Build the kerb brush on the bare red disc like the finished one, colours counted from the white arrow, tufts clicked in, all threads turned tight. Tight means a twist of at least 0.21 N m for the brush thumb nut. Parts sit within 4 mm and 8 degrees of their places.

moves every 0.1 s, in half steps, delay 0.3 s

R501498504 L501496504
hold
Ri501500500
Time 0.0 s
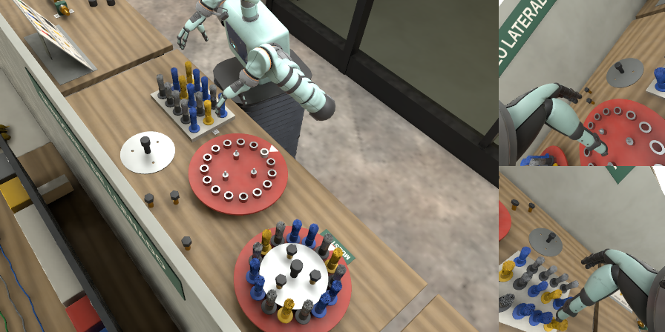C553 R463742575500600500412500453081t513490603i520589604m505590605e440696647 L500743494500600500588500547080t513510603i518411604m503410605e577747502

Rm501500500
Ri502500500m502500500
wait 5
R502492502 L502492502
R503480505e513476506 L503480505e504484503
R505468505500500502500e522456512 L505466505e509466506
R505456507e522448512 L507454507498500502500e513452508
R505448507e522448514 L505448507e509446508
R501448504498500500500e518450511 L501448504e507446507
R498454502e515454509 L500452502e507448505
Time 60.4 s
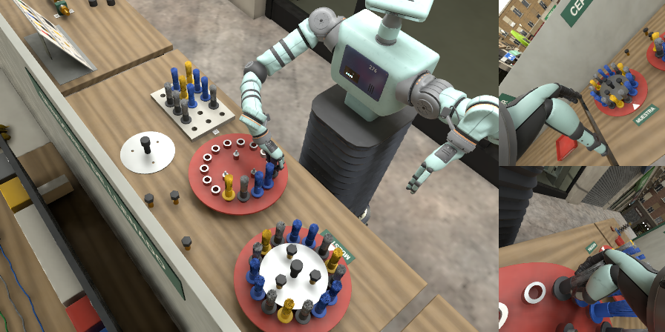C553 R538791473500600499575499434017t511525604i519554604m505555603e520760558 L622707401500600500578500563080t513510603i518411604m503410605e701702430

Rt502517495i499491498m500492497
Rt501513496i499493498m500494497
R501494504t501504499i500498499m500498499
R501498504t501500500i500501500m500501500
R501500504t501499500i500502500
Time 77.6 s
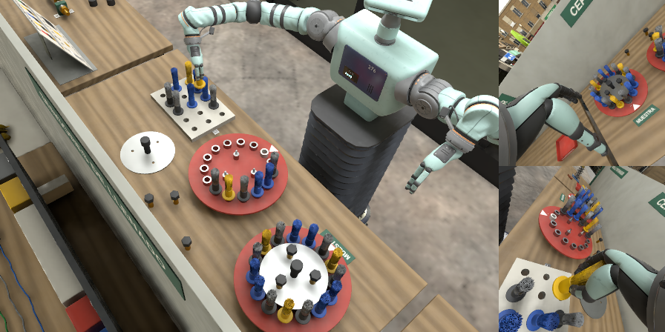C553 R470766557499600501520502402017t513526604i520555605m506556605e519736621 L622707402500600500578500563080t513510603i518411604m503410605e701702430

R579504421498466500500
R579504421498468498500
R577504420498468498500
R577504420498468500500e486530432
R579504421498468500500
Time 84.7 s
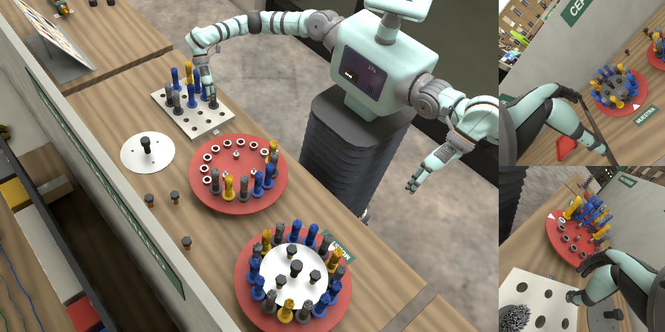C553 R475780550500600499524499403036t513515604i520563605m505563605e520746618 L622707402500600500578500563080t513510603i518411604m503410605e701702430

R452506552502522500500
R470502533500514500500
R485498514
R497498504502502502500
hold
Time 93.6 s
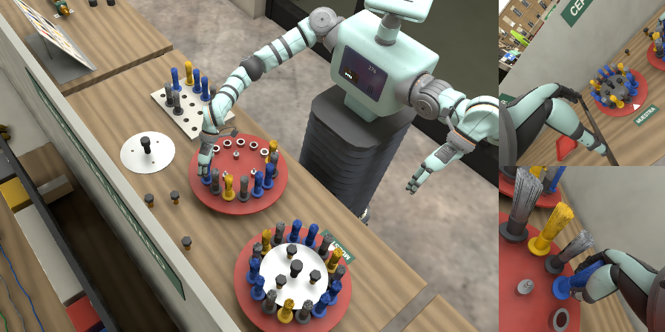C553 R480788464500600500464500407024t511522604i521558605m507559605e516750553 L622707401500600500578500563080t513510603i518411604m503410605e701702430

R503444541500510500500t501498500i500501500
R500474569500514498500
R498496593500518498500
R500506606500518500500
R501510610500520500500
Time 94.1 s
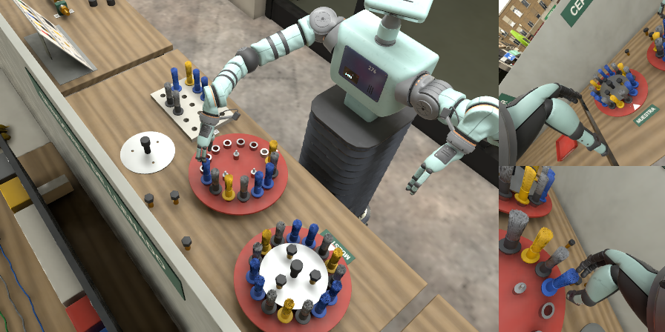C553 R480772472500600500457500410035t512516604i520563605m506563605e512745561 L622707401500600500578500563080t513510603i518411604m503410605e701702430

R501512610500520498500
R501512610500520498500
R501512610500520498500
R501512610500520498500
R501512610502520498500
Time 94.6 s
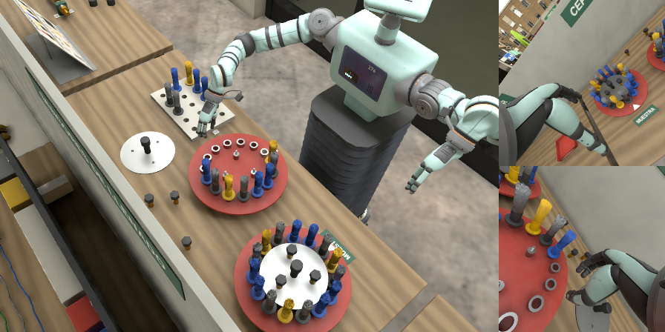C553 R480774501499600499441499419035t512516604i520563605m506563605e511748590 L622707402500600500578500563080t513510603i518411604m503410605e701702430

R501510610502520498500
R501510610500520498500
R501512610500520500500e543472589
R501512610502520500500
R499510609502520498500
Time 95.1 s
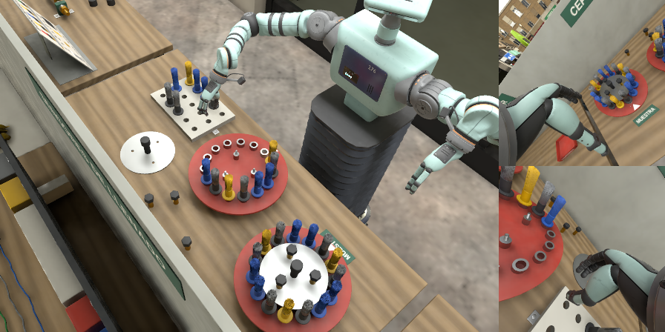C553 R480777527500600500428500431035t512516604i520563605m506563605e516745612 L622707402500600500578500563080t513510603i518411604m503410605e701702430

R500510606500520498500
R502510602500518500500e554452564
R503508586502516500500
R501504561502512500500
R500500535
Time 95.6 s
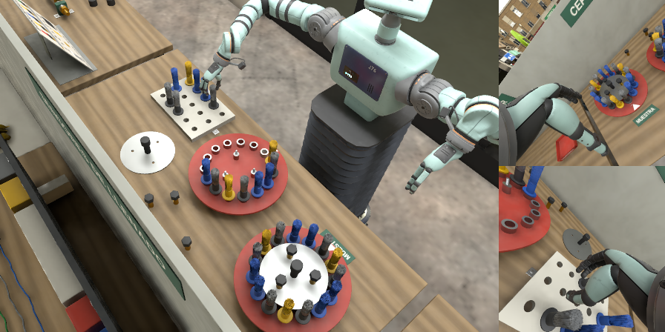C553 R480781556500600499416500445035t512516604i520563605m506563605e529733635 L622707402500600500578500563080t513510603i518411604m503410605e701702430

R500498514
hold
hold
R502498500500502500500
hold
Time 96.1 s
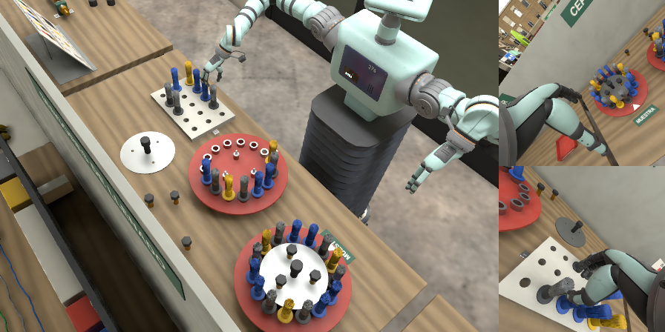C553 R480782568500600500413500451035t512516604i520563605m506563605e537727643 L622707402500600500578500563080t513510603i518411604m503410605e701702430

hold
R502524500
R504552501
R504570501
R502576502t500503500i500497500m500497500
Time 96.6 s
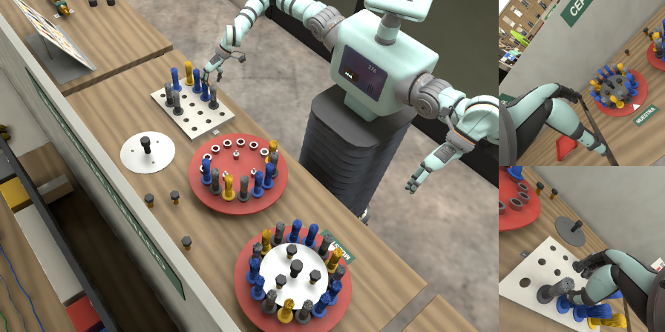C553 R480783568500600500412500452035t512516604i520563605m506563605e537728643 L622707402500600500578500563080t513510603i518411604m503410605e701702430

R500564502t500508500i500491500m500491500
R500542500t500505500i500495500m500495500
R502520500t501507499i499497499m500497499
Rt501513497i499494498m499494498
Rt502520494i499490498m499491497
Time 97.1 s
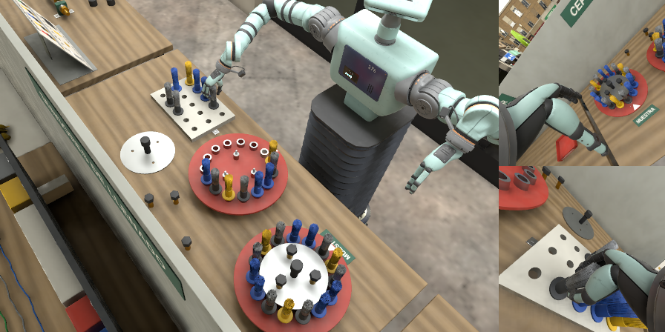C553 R480801568500600500412500452025t512520604i520558606m506558605e539741641 L622707402500600500578500563080t513510603i518411604m503410605e701702430

R502492500t501515495i499492498m500493497
R502472500i499491498m500493498
R502446500t501514496
R502418500
R503404496t502516495i499491497m500492497
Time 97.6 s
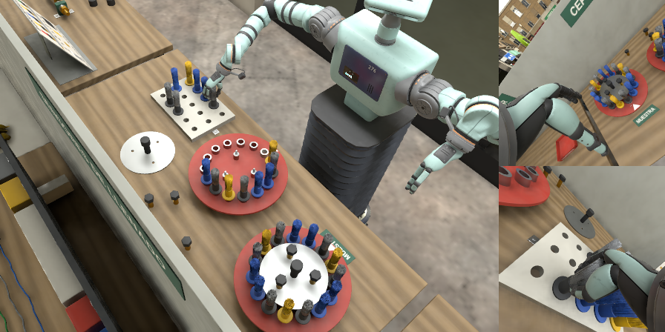C553 R480801568500600500412500452017t513526604i520556605m505555604e539742641 L622707402500600500578500563080t513510603i518411604m503410605e701702430

R510418479t502517494i498490497
R519440459
R530462434e465506467
R538480413
R539486405
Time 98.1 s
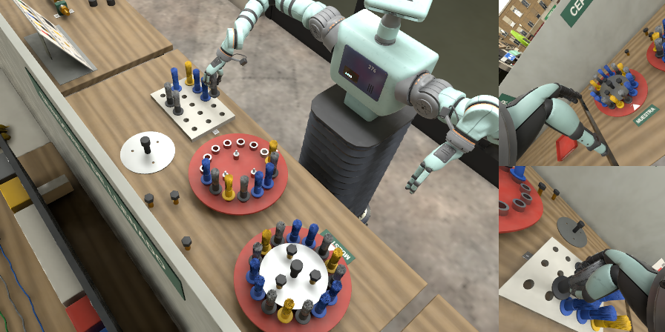C553 R482782565500600500412500452017t513525604i520555605m506555605e536728642 L622707402500600500578500563080t513510603i518411604m503410605e701702430

R541488404
R543486404
R547484405
R553484410
R558484413
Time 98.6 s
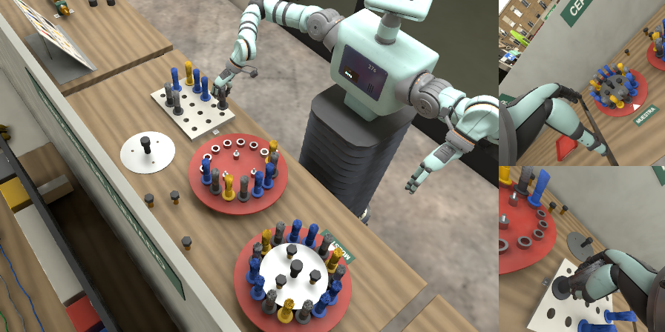C553 R492778540500600500412500452017t513525604i520556605m506555605e524736628 L622707402500600500578500563080t513510603i518411604m503410605e701702430

R565484420
R570486425
R577486430e482516397
R581486435e488508398
R581486441e491494401
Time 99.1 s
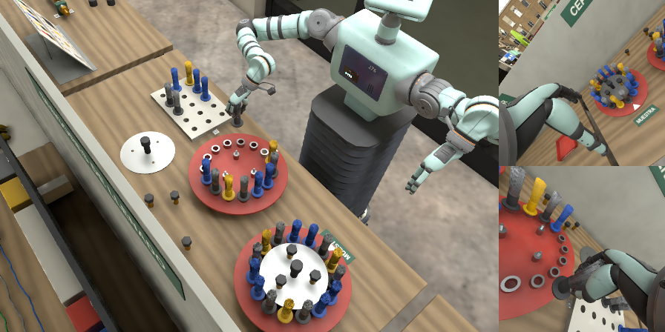C553 R507775516500600500412500452017t513525604i520556605m506555605e513746602 L622707402500600500578500563080t513510603i518411604m503410605e701702430

R578486451e494482408
R561490464
R538492478
R517494493
hold
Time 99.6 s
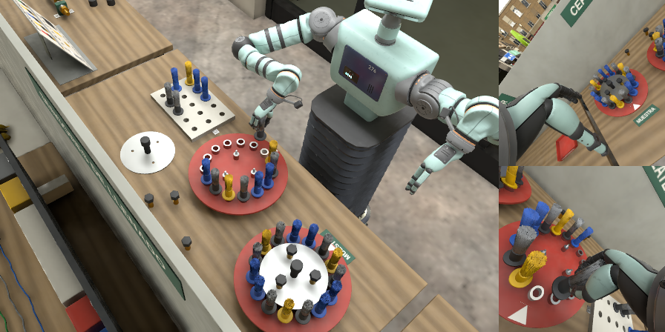C553 R528772499499600500412500452017t513525604i520556605m506555605e510745574 L622707401500600500578500563080t513510603i518411604m503410605e701702430

R501496504
hold
hold
R500524502
R498552502
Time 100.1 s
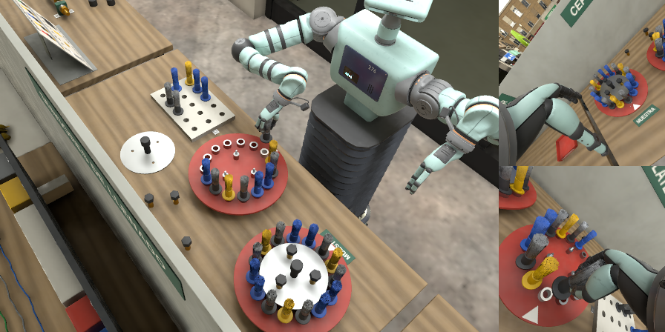C553 R532772497500600500412500452017t513525604i520556605m506555605e509743568 L622707402500600500578500563080t513510603i518411604m503410605e701702430

R499558504e523562518
R501554506
R501544504
R500534502
R502530502
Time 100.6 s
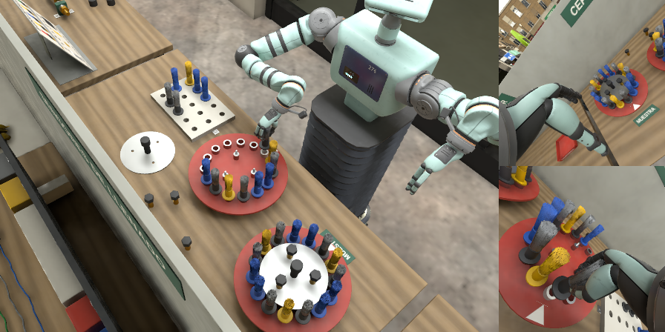C553 R532784497500600500412500452017t513525604i520556605m506555605e514754571 L622707401500600500578500563080t513510603i518411604m503410605e701702430

R503530505
R503528505
R501528504
R501526504
R500522502
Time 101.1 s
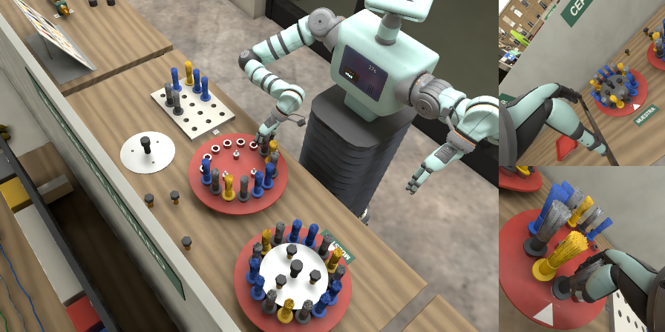C553 R532791497499600500412499452017t513525604i519555605m505555605e516759573 L622707401500600500578500563080t513510603i518411604m503410605e701702430

R500506502
R500488502
R500486502 L496496501
hold
Rt502519494i499492498
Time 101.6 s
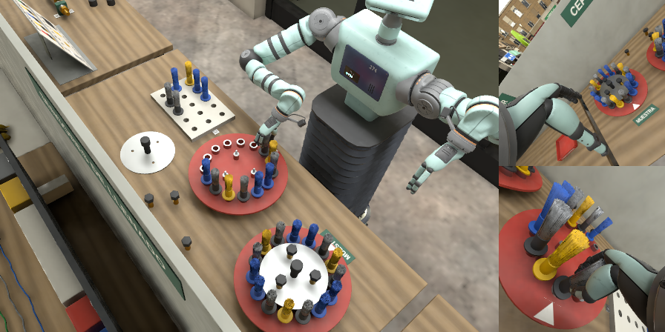C553 R532791497500600500412500452017t513525604i519555605m505555605e516759574 L622707401500600500578500563080t513510603i518411604m503410605e701702430

hold
Rt501514496i499494498m500494498
R500494502t500504499i500497499m500498499
R500500502t500499500i500500499m500500499
Rt500499500i500501500m500501500
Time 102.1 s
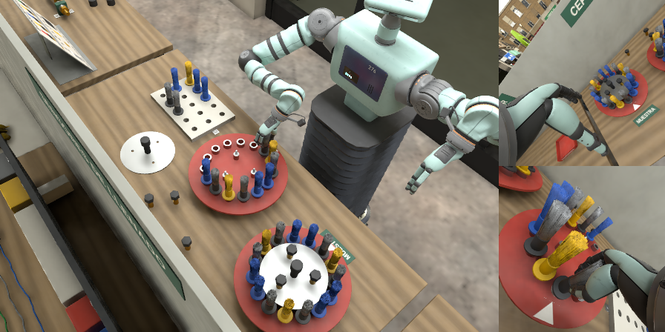C553 R532791497500600500412500452018t513525604i520555605m506555605e516759573 L622707401500600500578500563080t513510603i518411604m503410605e701702430

R501496504t500498500i500502500m500502500
R502476502t500498499i500502500m500503500
R500450502t500494500i500506500m500506500
R497430506t500494500i500506500m500506500
R490424510i500504500
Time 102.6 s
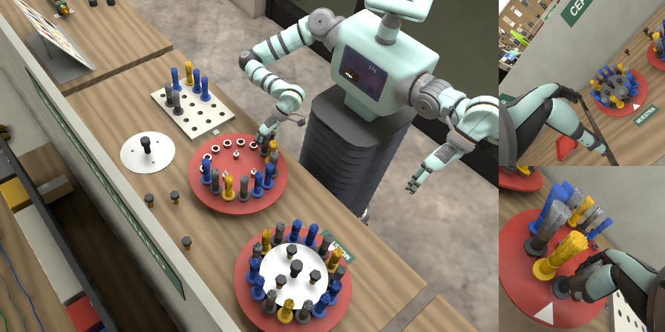C553 R532791497500600500412500452022t513522604i520557605m506557605e516759573 L622707402500600500578500563080t513510603i518411604m503410605e701702430

R467446525
R444474539
R427494554t500499500e501508584
R420502563
R419506569
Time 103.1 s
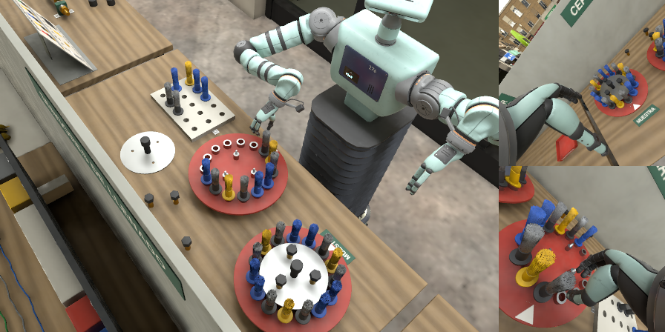C553 R527775500500600500412500452034t512516604i520563605m506563605e511749574 L622707401500600500578500563080t513510603i518411604m503410605e701702430

R422506572
R430506575
R433506580
R438506585e533474591
R444506590e537470588
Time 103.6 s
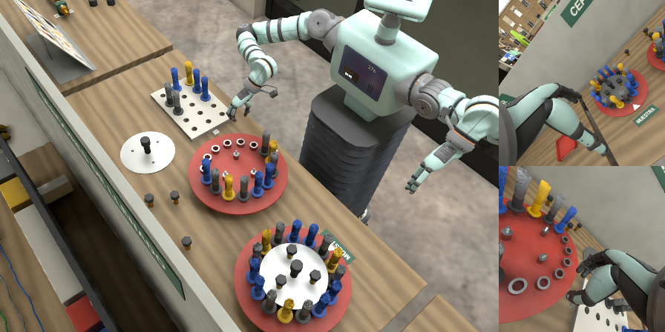C553 R506777518500600500412500452035t512516604i520563605m506563605e513749599 L622707402500600500578500563080t513510603i518411604m503410605e701702430

R449506593
R453506593
R453506593
R455506594e544452559
R455504594
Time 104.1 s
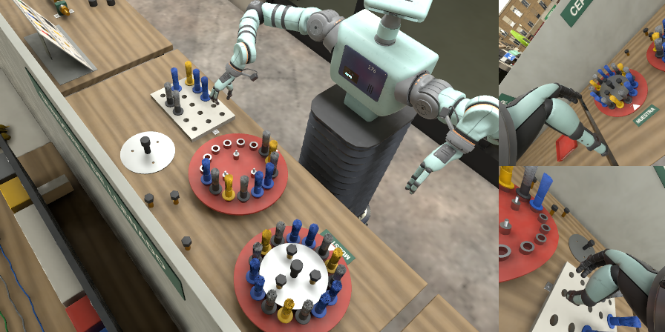C553 R489779542500600500412500452035t512516604i520563605m506563605e522740625 L622707402500600500578500563080t513510603i518411604m503410605e701702430

R455506592
R458506590
R461506584e532494526
R470504564e523502518
R481502541e511502508
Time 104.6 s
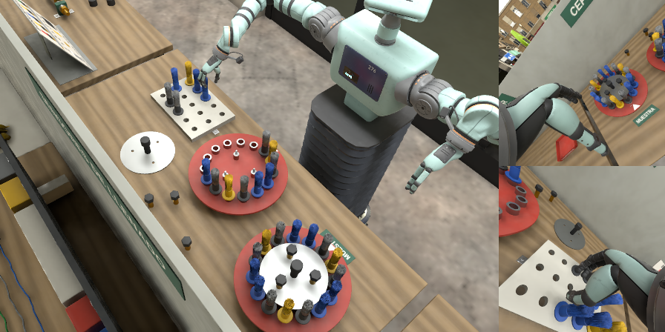C553 R476781567500600500412500452035t512516604i520563605m506563605e534726640 L622707402500600500578500563080t513510603i518411604m503410605e701702430

R492500521
hold
hold
hold
hold
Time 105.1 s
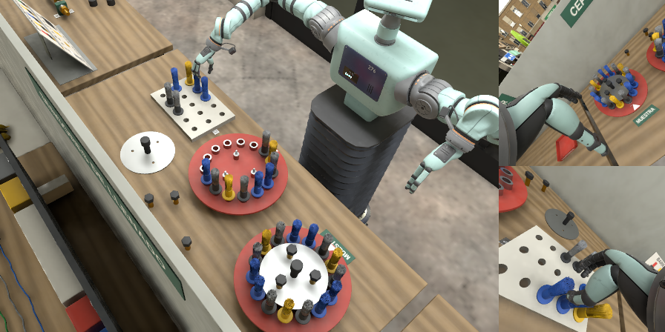C553 R470782580500600500412500452035t512516604i520563605m506563605e540726645 L622707402500600500578500563080t513510603i518411604m503410605e701702430

hold
R502498498
hold
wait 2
R502522500
R504550501
